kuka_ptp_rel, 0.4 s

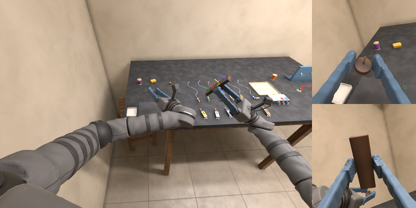R joints 44 26 -49 63 -26 78 -135, 633 -61 266, 13 83 54, 99 -15 -1, 32. L joints 49 18 -68 87 25 -144 -59, 659 235 150, 63 76 -14, 65 -62 -43, 33. Camera 98 27 631, 68 24 -69, 33 -94 0

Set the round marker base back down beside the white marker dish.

R: GRIP(22.0)
L: PTP_REL {A1 -3.70, A2 5.01, A3 5.64, A4 -1.27, A5 2.88, A6 14.41, A7 11.64}
L: GRIP(24.4)
